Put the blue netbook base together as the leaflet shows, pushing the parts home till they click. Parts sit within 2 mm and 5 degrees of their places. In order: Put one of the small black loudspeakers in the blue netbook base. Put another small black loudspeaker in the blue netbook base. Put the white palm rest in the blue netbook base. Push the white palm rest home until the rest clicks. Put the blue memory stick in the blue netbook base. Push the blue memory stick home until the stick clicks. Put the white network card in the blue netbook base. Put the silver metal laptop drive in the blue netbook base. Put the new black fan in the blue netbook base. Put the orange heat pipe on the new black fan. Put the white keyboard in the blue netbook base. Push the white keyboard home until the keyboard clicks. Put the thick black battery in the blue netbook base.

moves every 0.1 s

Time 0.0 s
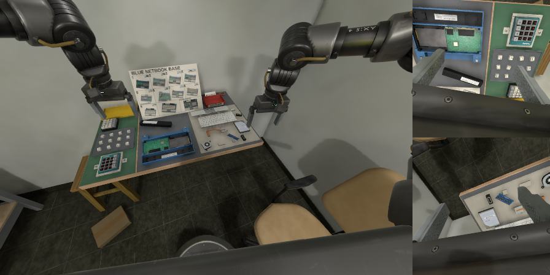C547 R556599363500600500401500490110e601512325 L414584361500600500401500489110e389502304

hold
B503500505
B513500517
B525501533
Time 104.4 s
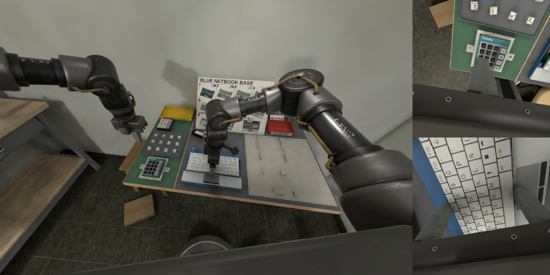C547 R506644344500600500486500401100e561550343 L424613354500600500599500486000e387519312

R500500501
R500501501
R500503500
R500505500
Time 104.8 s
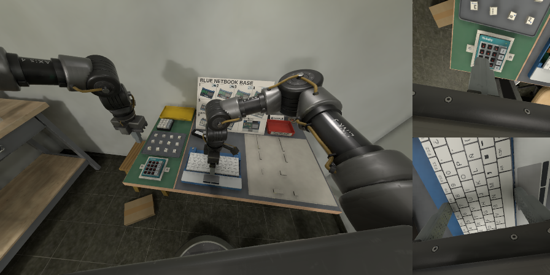C548 R506645345500600500486500401100e561550343 L424613354500600500599500486000e387519312

R500505500
R500504500500501500500
hold
hold
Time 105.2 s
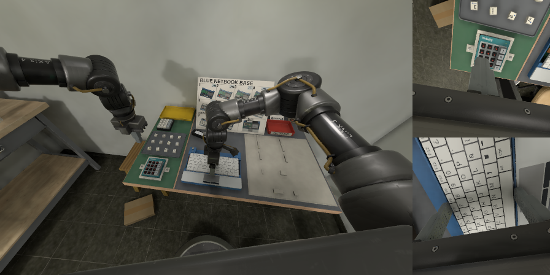C547 R505646345500600500485500401100e560551343 L424613354500600500599500486000e387519312

hold
R500500500
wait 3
R500500500500500500510
R500500500500500500508
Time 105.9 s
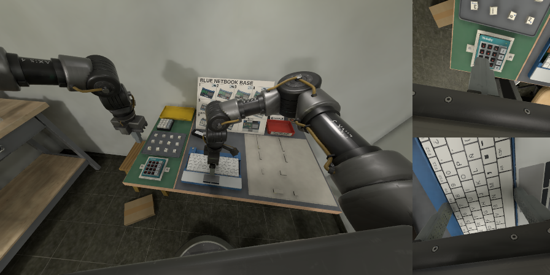C547 R506646345500600500485500401101e561551343 L424613354500600500599500486000e387519312

hold
hold
R500499500
R500496500
R500494500500500500464
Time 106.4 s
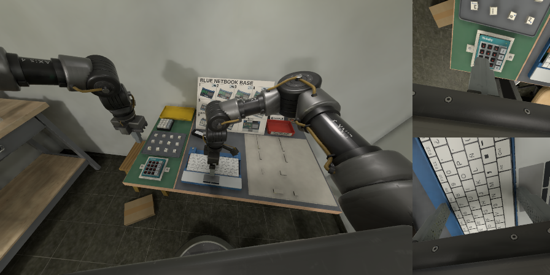C547 R506646345500600500485500401108e561551343 L424613354500600500599500486000e387519312

hold
hold
hold
R499501500
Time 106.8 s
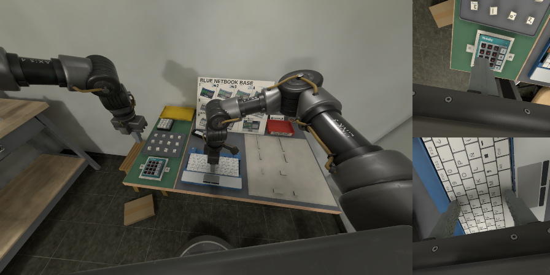C547 R506645345500600500485500401072e561550343 L424613354500600500599500486000e387519312

R499504500
R500506500
R501507500
R500507500
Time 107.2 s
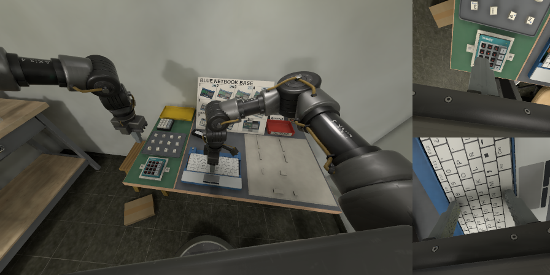C547 R505646345500600500485500401072e560551343 L424613354500600500599500486000e387519312

R500509500
R501510500
hold
R500507500
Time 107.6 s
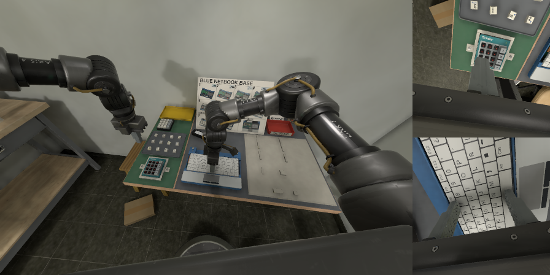C547 R505646345500600500485500401072e560552344 L424613354500600500599500486000e387519312

R500500500
R500496500
R500495500
hold
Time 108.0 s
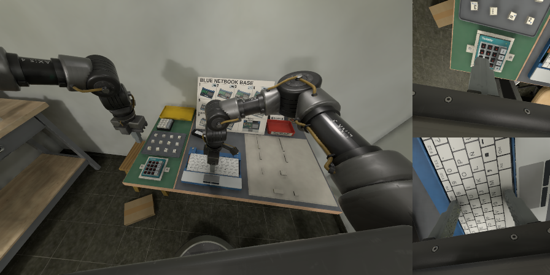C548 R505645345500600500486500401072e560551343 L424614354500600500599500486000e387518311

hold
hold
R500487501e500484500
R499475505500501500500e496469498
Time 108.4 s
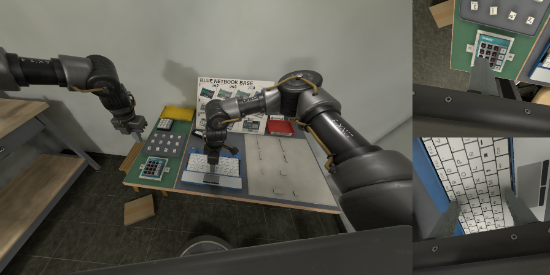C548 R505644345500600500485500401072e560549343 L424614354500600500599500486000e387519312

R496472523501505500500e494471498
R493480541500510499480e487484498
R490488559500514500500
R489498567500516500500
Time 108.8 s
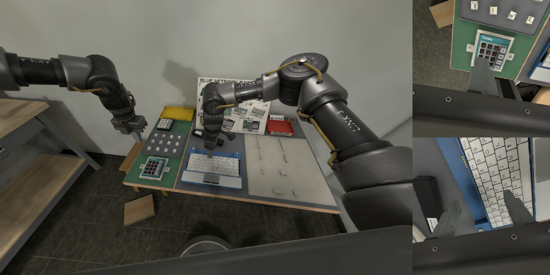C547 R503635360500600500474500404061e555540343 L424613354500600500599500486000e387518312

R489501568500516500500
R490501562500514499500e448511493
R492500546501511500500e451510491
R494499531501507500500e463510491 Le499500500
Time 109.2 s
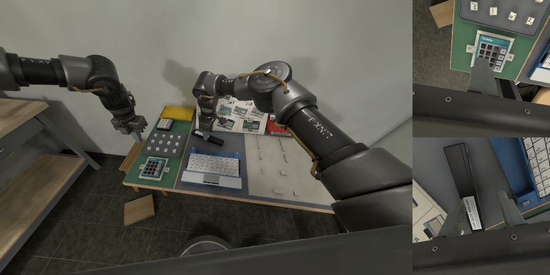C548 R499635384501600499455499411052e537546340 L424614354500600500599500486000e387519312

R497500515e479508494
R499502505501501500500
R500498502
hold
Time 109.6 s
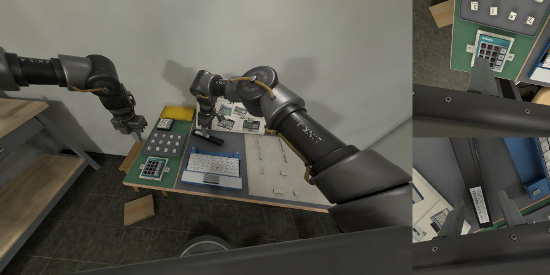C548 R498634388500600500452500412052e532547338 L424613354500600500599500486000e387519312

hold
hold
hold
R500501500
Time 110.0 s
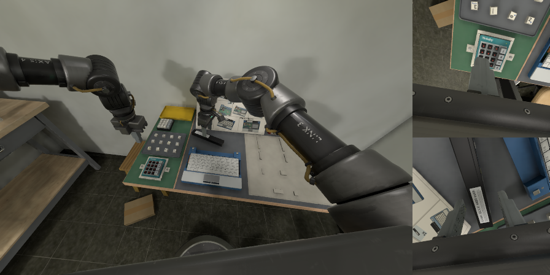C547 R498635388500600500452500412052e532547339 L424613354500600500599500486000e387519312

R500501499
hold
hold
hold
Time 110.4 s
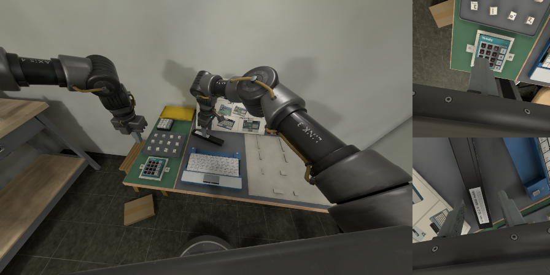C547 R498635388500600500452500412052e532547339 L424613354500600500599500486000e387519312

R502508503497500500500
R503516506494500501500
R501520507495500502500
R500518505497500502500
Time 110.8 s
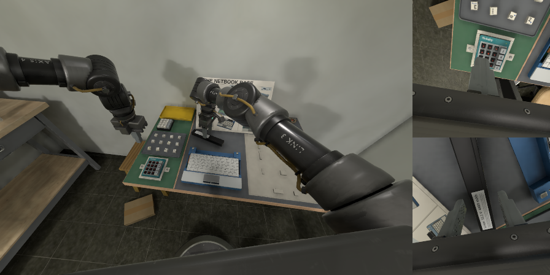C548 R499640390499600494452494412052e524555336 L424613354500600500599500486000e387519312

R501517502
R501514500500500500500
R500508500
hold
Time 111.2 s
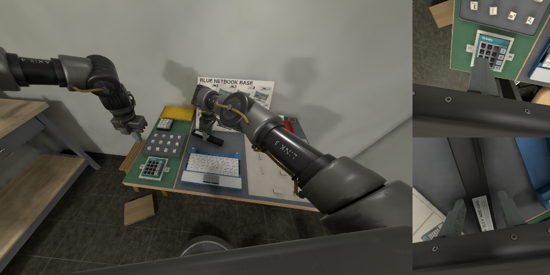C547 R499646390498600493453493412052e522561335 L424613354500600500599500486000e387519312

hold
hold
hold
hold
hold
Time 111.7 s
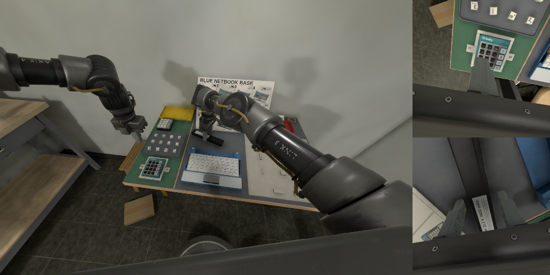C547 R499646390498600493452493412052e522561335 L424613354500600500599500486000e387519312

R501500500
hold
hold
R500499500
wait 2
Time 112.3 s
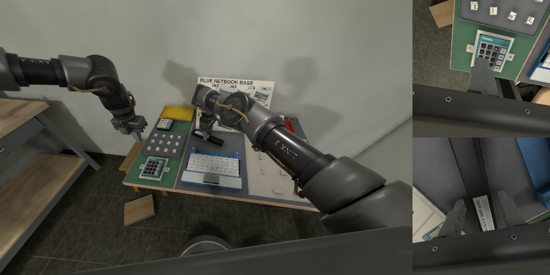C547 R499645390498600493452493412052e522561335 L424613354500600500599500486000e387519312

R500500500500500500460
R500500500500500500460
R500500500500500500460
R500500500500500500464
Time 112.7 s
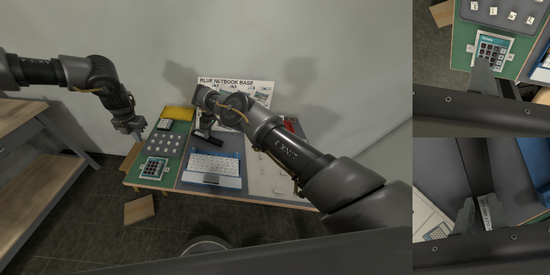C547 R499645390498600493452493412016e522561335 L424613354500600500599500486000e387519312

hold
hold
hold
hold
R500495499
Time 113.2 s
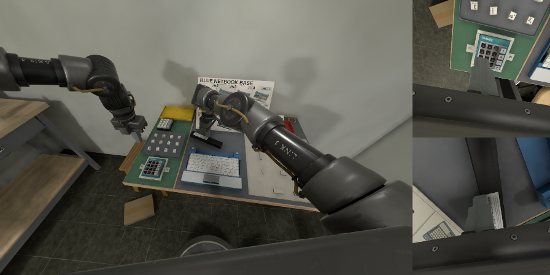C547 R499645390498600493452493412000e522561335 L424613354500600500599500486000e387519312

R500483499e508479506
R503474494500498500500e521465510
R507471483501494500500e540455513
R510474472502490499500e553459516
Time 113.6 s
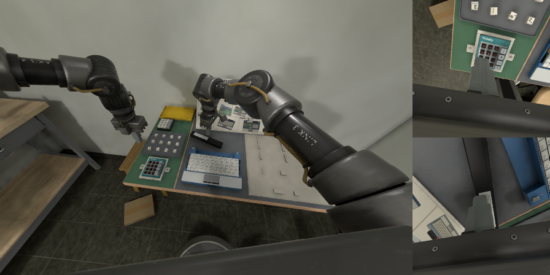C548 R500637387499600493455494411000e531549338 L424614354500600500599500486000e387519312

R514483461503486499500e561472513
R516493454503483500500e560486509
R515501454503483500500e552496506
R514507458503484500500e539500503
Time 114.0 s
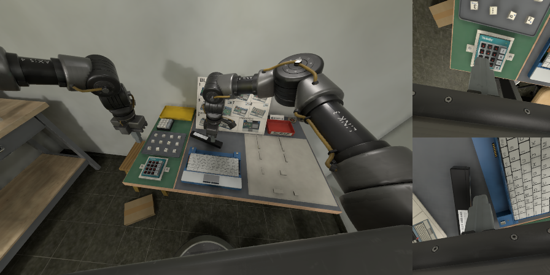C548 R506633368500600500478500402000e554541342 L424614354500600500599500486000e387519312

R510513471501489500500e520503501
R505519485e508510501
R501515495
hold
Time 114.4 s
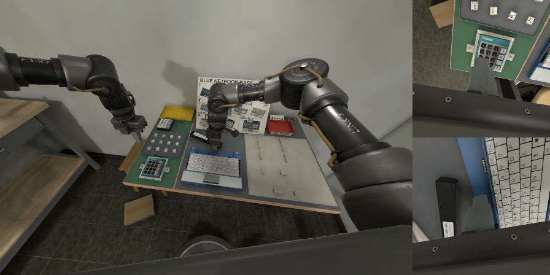C547 R508638363500600500485500401000e560543343 L424613354500600500599500486000e387518312

hold
R501500500
hold
R500499501
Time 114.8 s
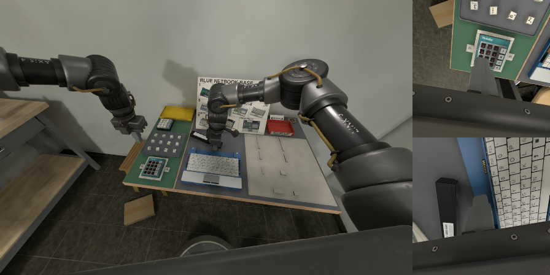C547 R508639363500600500485500401000e560544343 L424613354500600500599500486000e387519312

R497496506500503500500
R493494515499507501500
R486496529497513501500
R481498540496517502540
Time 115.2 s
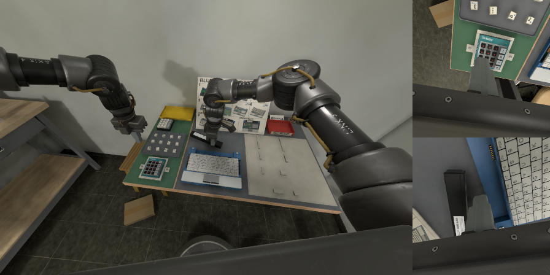C547 R504637371499600497473497404000e555544343 L424613354500600500599500486000e386519312

R480500543496518502540
R483501537497516502540
R488501525498511501540
R493500515499507501527
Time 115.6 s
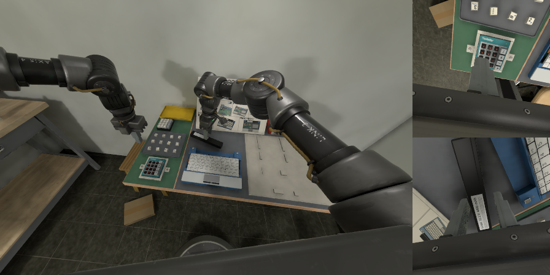C548 R499637384496600493455492411047e537550340 L424613354500600500599500486000e387519312

R497499507
hold
R500500501501500500500
hold
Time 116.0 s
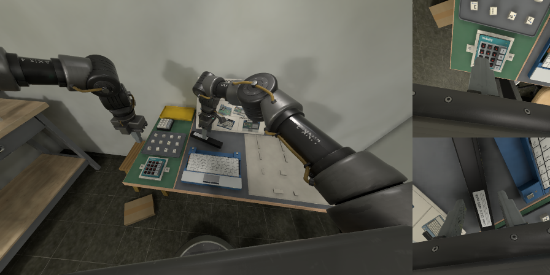C548 R498637386495600493453492412052e533551339 L424613354500600500599500486000e387519312

hold
R498506501500500499500
R497513503500501499500
R496517502
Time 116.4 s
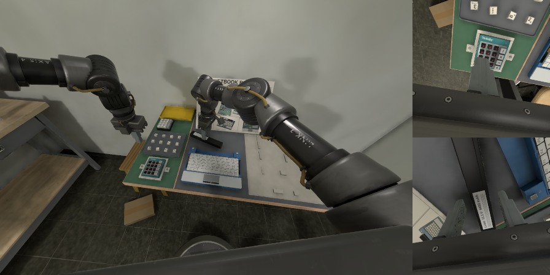C547 R497640386496600493452492413052e529554338 L424613354500600500599500486000e387519312

R498516502
R500515501500500499500
R500512501
R500507500
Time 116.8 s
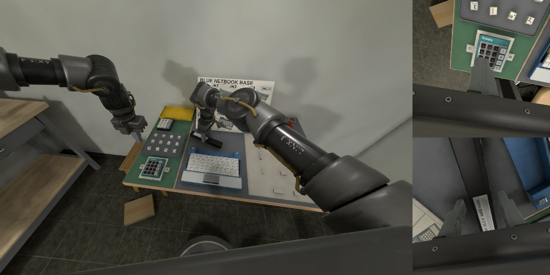C547 R497646387497600493452492413052e525559336 L424613354500600500599500486000e387519312

hold
R500500500
hold
hold
R500499500500500500460
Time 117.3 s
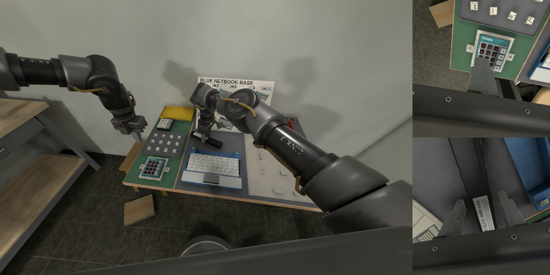C547 R497646387497600493452493413052e525560336 L424613354500600500599500486000e387519312

R500500500500500500460
R500500500500500500460
R500500500500500500460
R500499500500500500465
hold
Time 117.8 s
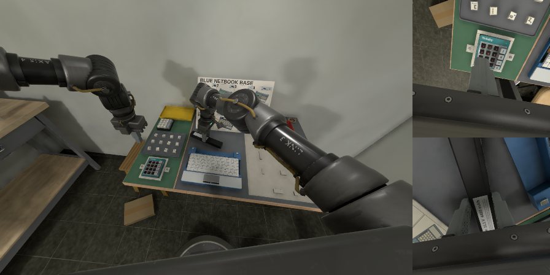C547 R497646387497600493452492413035e524560335 L424613354500600500599500486000e387519312

R500493500
R500482500
R503471494501498500500e526471511
R508464484501494500500e546462515
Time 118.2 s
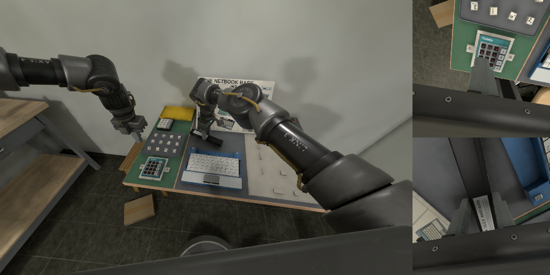C548 R497642387497600494452493412035e528555337 L424613354500600500599500486000e387518312

R514468472502488500500e561465516
R520483461503484499500
R522495456503481499500
R519503459503482499500e542488503
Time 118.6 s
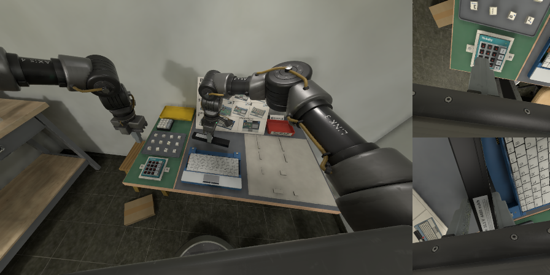C548 R504633372499600498472498404035e552544342 L424613354500600500599500486000e386519312

R515509465502485499500e525486500
R509514477501491500500e513496500
R504516490e503506500
R502512498
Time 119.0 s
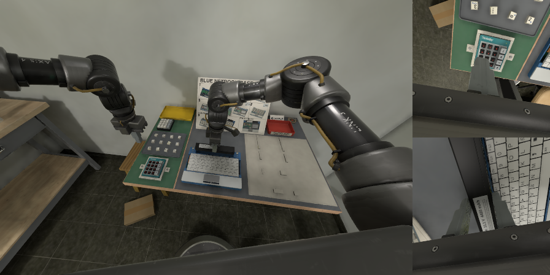C547 R508638363500600501486500401035e560542343 L424613354500600500599500486000e387518312

hold
hold
hold
hold
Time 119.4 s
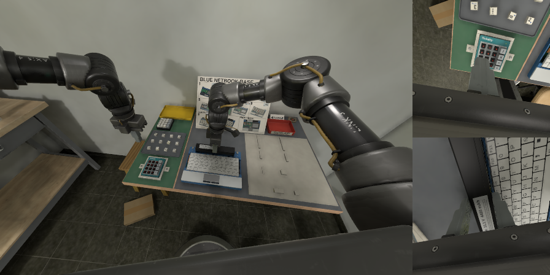C548 R508638363500600500486500401035e560542342 L424612354500600500599500486000e387518311

hold
R500502500
R500505499500501499500
R500505499
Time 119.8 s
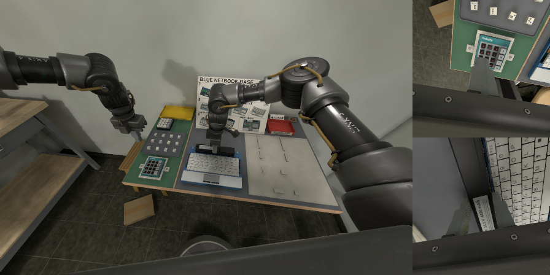C548 R508639363500600500486500401035e559543343 L424612354500600500599500486000e387518311

R500503499
hold
hold
R500499500
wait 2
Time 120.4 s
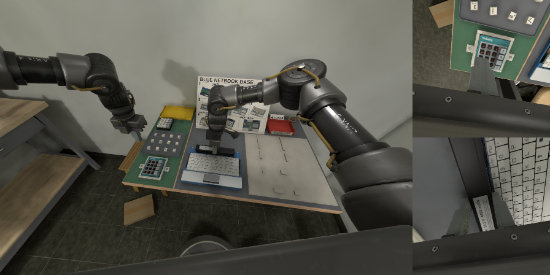C548 R508641363500600500485500401035e559544343 L424612354500600500599500486000e387518311

R500503500
R500507500
R500511499
R500511499
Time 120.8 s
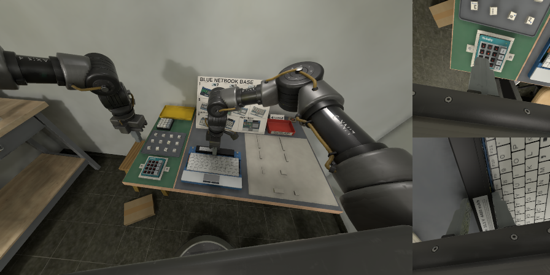C548 R508643363500600500485500401035e558546343 L424612354500600500599500486000e387518311

R500509499
R500508499
hold
hold
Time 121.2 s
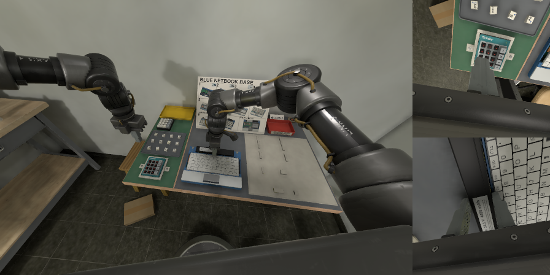C547 R508644363501600501485501401035e558547344 L424612355500600500599500486000e387518312

R500504498
R500501498
hold
hold
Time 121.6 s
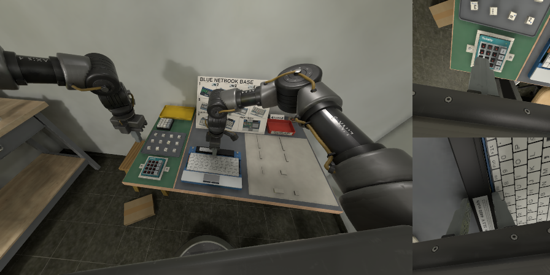C548 R508644363501600501485501401035e559547343 L424612354500600500599500486000e387518311

hold
R500499499500500500500
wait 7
R500500499500500500510
hold
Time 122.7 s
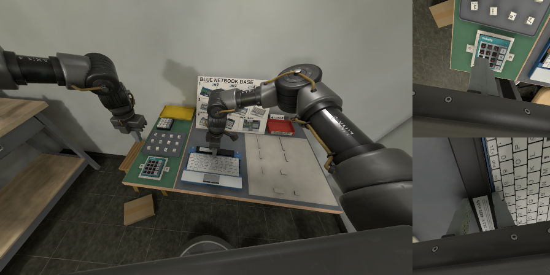C548 R508644363501600501485501401035e559547343 L424612354500600500599500486000e387518311

hold
hold
R500497500
R500489500499500500500
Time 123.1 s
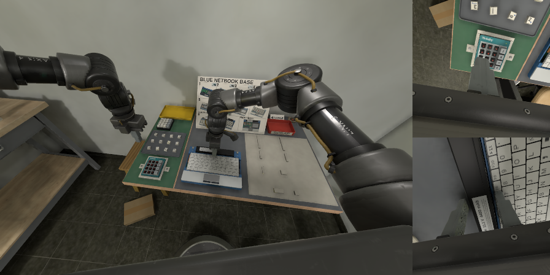C547 R508644363501600501485501401045e559547343 L424612354500600500599500486000e387518311

R502477498499500500540
R507462493499500500540
R514453487500500500540
R526456477500500500537e534465493
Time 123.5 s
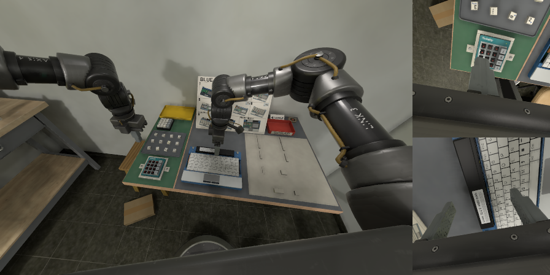C548 R512628359500600500485500401095e564537342 L424612354500600500599500486000e387518311

R534464469e539461489
R537471467e539466487
R533476471e536475487
R523483478
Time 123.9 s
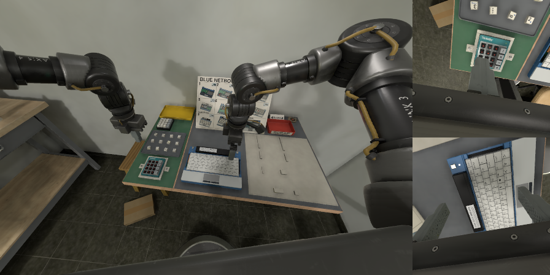C547 R525616347500600501485501401110e579524337 L424612354500600500599500486000e387518312

R515489486
R507495493
hold
hold
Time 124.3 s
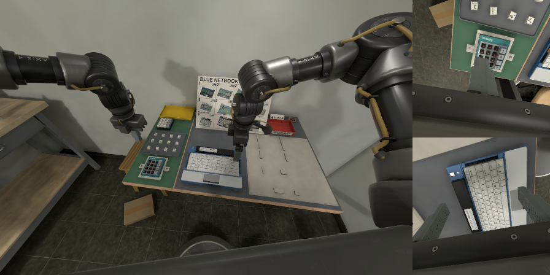C547 R528614344500600500485500401110e584522335 L424612354500600500599500486000e387518311

hold
hold
hold
hold
